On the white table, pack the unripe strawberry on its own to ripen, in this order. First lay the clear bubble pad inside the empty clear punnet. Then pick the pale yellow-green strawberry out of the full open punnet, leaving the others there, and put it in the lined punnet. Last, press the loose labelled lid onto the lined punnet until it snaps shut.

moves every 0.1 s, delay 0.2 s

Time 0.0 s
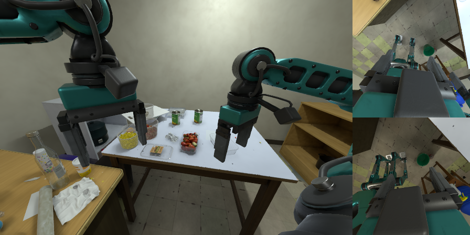C525 R539557316500600500582500557094e608521300 L470542299500600500583500556094e414499252

hold
R500500501
R499500505500501501500
R497500512500503504500
R496501520501504506500
R496502528501505507500
R496504535501507508500
R497507542502509508500e498515507
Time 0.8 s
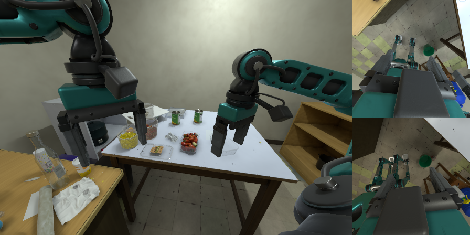C525 R538558323494600501585505553094e608524301 L470542299500600500583500556094e414499252

R499511549502509508500e496518510
R502516554503510507500e496516510
R507521556504510504500e494517511
R510525557504510502500e492517512
R513531556504510500500e490516513
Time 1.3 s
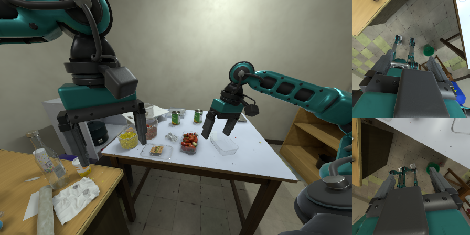C525 R537563346481598505591516539094e607531305 L470542299500600500583500556094e414499252

R516534554505509497500e489513513 Le501499500
R519535550505507494500e489510514
R522534550506506492500e487510514
R523532543506505491500e488506513
R523527536506504490500e488504512
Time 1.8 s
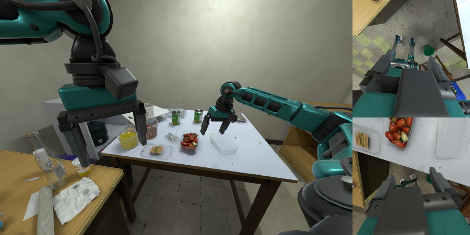C525 R545580375485598515596511525094e601540313 L470542298500600500583500556094e414499252

R522521531505503489500e488503511
R519517525504502490500e489501510
R516512520504501492500
R513507514503500493500
R508505508502500495500
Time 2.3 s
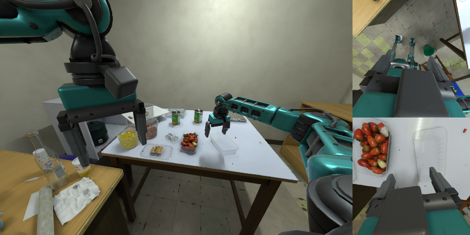C525 R557594395504597523598492518094e594542319 L470542299500600500583500556094e414498252

R504502504
hold
hold
R500500500500500500460
R500503500500500500460
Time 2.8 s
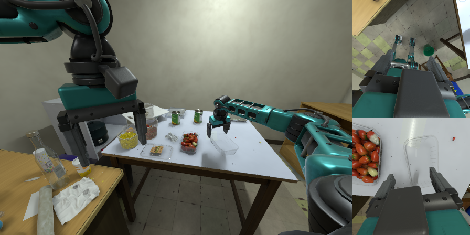C525 R561596399511596526597484518094e592543321 L470542298500600500583500556094e414498252

R500506500500500500460
R499510499500501500460
R499514499500501500460
R499517500500500500460
R499518500
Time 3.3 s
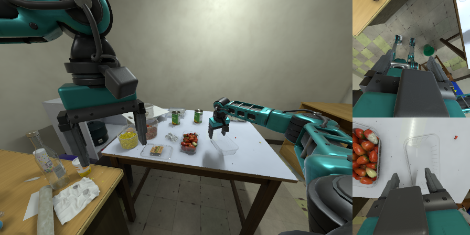C525 R561600399511596526597484517062e592544321 L470542299500600500583500556094e414498252

R499518501500501500500
R501519502
R502519504
R502518504
R501514503
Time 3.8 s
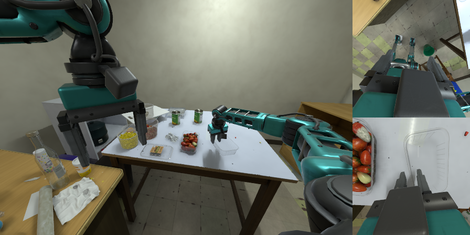C525 R561611400511596526597484516031e590547322 L470542299500600500583500556094e414498252

R501509502
R501504502
R500501501
hold
R500500500500500500469
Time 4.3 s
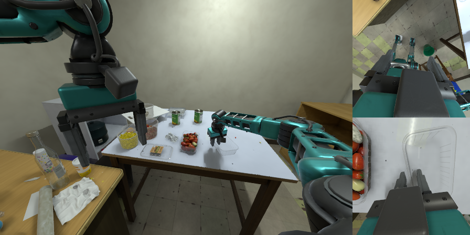C525 R562615401511596526597484516031e589548322 L470542299500600500583500556094e414498252

R500500500
hold
hold
hold
hold
hold
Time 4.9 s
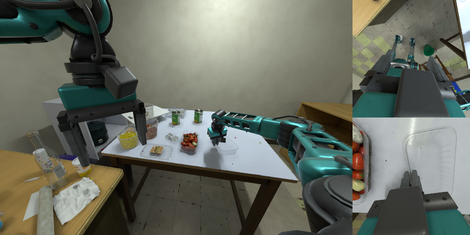C525 R562615401511596526597484516005e589548322 L470542299500600500583500556094e414498252

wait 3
R500497500
R500494499
R501491494
R501491489
R502495484
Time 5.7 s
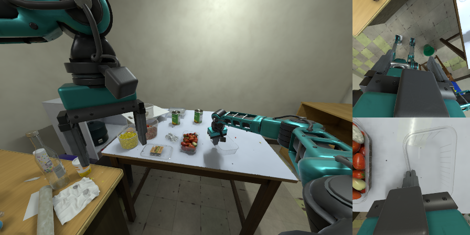C525 R562614401511596526597484516002e589548322 L470542298500600500583500556094e414498252

R502501480
R502506484
R501508491
R501508497
R501505500500500500524
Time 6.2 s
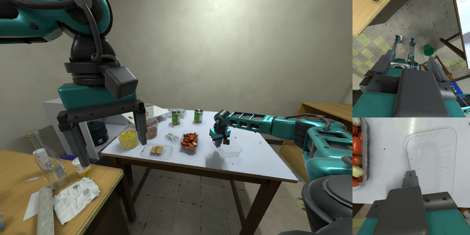C525 R562613392511596526597484516002e596545318 L470542298500600500583500556094e414498252

R500502500
hold
hold
hold
hold
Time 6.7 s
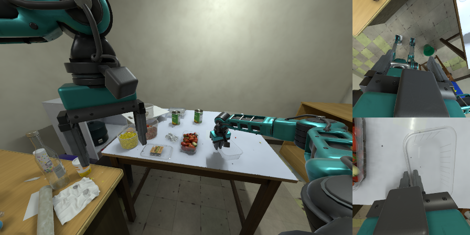C525 R563615392511596526597484516018e596545317 L470542299500600500583500556094e414498252

hold
hold
R499495499
R498488497
R498479498501501501500
R498474502502502501500
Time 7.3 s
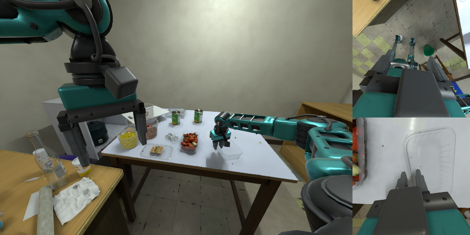C525 R562613391511596526597484516026e596545317 L470542299500600500583500556094e414498252

R500477517505506502500
R502483535508510504500
R504490548510513505500e481504515
R505494555512514505500
R505495557513515505500
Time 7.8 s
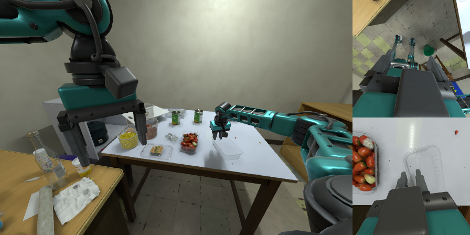C525 R563602405510593536599489500026e592544321 L470542299500600500583500556094e414498252

R505497554512514505500
R504503543510511504500
R503509530508508503500
R502511517505504501500
R501510506
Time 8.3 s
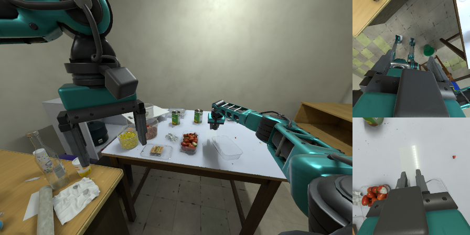C525 R565601430512586550597500477026e574547331 L471540298500600500582500557094e415497251

R501507501
hold
hold
hold
R500504500
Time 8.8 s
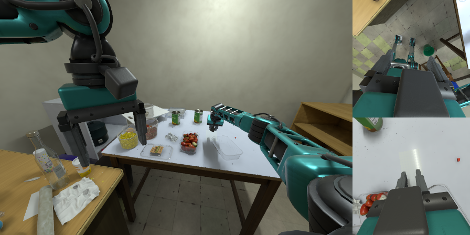C525 R566606431513585551597500476026e572550331 L470542299500600500583500556094e414498252

R500509501
R500516501
R500521501
R500523501
R500522501
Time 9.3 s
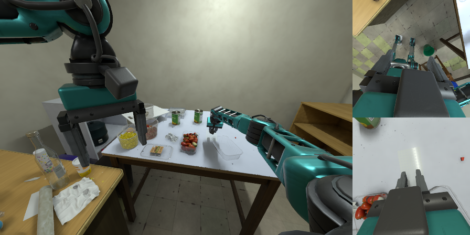C525 R566612432513585551597500476026e569553332 L470542299500600500583500556094e414499252

R500517500
R500512500
R500507500
R500503500
hold
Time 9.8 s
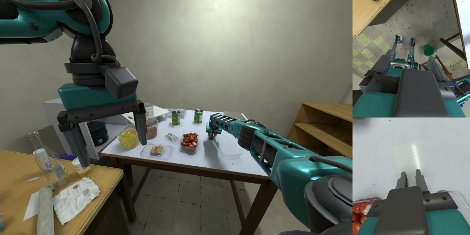C525 R566620432513585552597500476026e564557332 L470542298500600500583500556094e414498252

R500503500
hold
hold
R500503500500500500490
R500503500500500500490
R500504499499500500490
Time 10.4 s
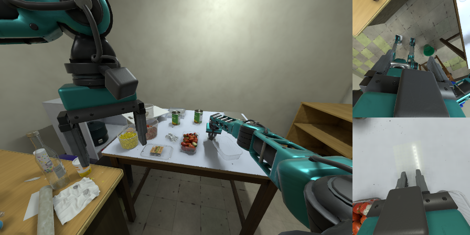C525 R566620432513585552597500476026e564557333 L470542299500600500583500556094e414499252

hold
R500503500500500500492
R501503500500500500492
R501504499499500500492
R500504499499500500495
